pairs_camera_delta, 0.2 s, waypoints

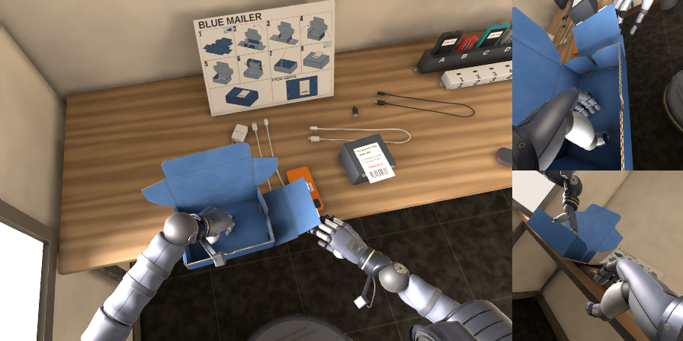R 171 185 997, -55 -8 83, -55 -72 -43, 45, tips 15 17 124, 21 77 125, 4 77 125, -12 78 122, -28 80 109. L -103 185 976, -11 56 82, -67 57 -48, 47, tips 15 -16 125, 21 -78 126, 4 -78 125, -12 -78 121, -28 -80 109. Base. Camera 1777, -1 -45 -89

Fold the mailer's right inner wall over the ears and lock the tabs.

R: position x=-18 y=-18 z=-19 rotation rx=+0.7 ry=-11.0 rz=-18.5 grip=+1 thumb thumb_x=+0 thumb_y=+0 thumb_z=+0 index index_x=+0 index_y=+0 index_z=+0 middle middle_x=+0 middle_y=+1 middle_z=+0 ring ring_x=+0 ring_y=+0 ring_z=+0 little little_x=+0 little_y=+0 little_z=+0 | L: position x=-4 y=+8 z=+11 rotation rx=-1.4 ry=-0.9 rz=+0.6 grip=+5 thumb thumb_x=+0 thumb_y=+0 thumb_z=+0 index index_x=+0 index_y=-10 index_z=+1 middle middle_x=+0 middle_y=+0 middle_z=+0 little little_x=+0 little_y=+1 little_z=+1 | base forward=+0 left=+0 turn_left=+0.0
